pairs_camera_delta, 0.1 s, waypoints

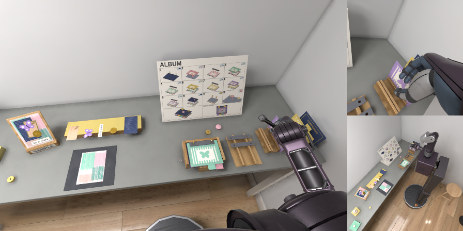R 394 51 673, -1 35 94, 80 -57 22, 18, tips 13 24 104, 20 55 105, 6 55 105, -8 34 55, -18 33 50. Base. Camera 1576, 0 -59 -81

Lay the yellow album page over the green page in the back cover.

position x=+60 y=-14 z=-2 rotation rx=+2.5 ry=+2.4 rz=+9.4 grip=+1 thumb thumb_x=+0 thumb_y=+0 thumb_z=+0 index index_x=+0 index_y=+0 index_z=+0 middle middle_x=+0 middle_y=+0 middle_z=+0 ring ring_x=+0 ring_y=+0 ring_z=-1 little little_x=+0 little_y=+0 little_z=+1 | base forward=+0 left=+0 turn_left=+0.0
